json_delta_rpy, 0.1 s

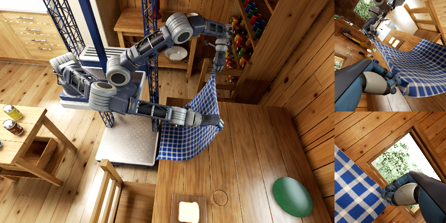R 417 658 424, 0 67 -74, 0 74 67, 0, tips 15 38 104, 19 44 106, 3 39 105, -11 38 102. L 30 661 426, 0 0 -100, -100 0 0, 0, tips 21 -38 103, 18 -46 107, 5 -27 98, -10 -39 103. Camera 866 434 1116, -59 -3 -81, -9 100 2

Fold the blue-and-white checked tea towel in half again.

{"right": {"position": {"x": -0.1, "y": -0.3, "z": -13.7}}, "left": {"position": {"x": 0.1, "y": -0.4, "z": -12.7}}}
